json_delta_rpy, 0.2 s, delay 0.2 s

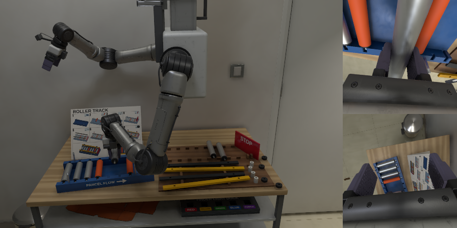R 635 -90 540, 50 0 -87, 0 -100 0, 94. L 343 75 125, 0 0 -100, -99 -12 0, 30. Base. Camera 95 1270 810, -2 -93 -37, -100 4 -3

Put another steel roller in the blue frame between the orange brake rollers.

{"left": {"position": {"x": 6.6, "y": 2.7, "z": -1.7}, "rotation": {"roll": 0.1, "pitch": 0.2, "yaw": 0.3}, "grip": 0.26}}
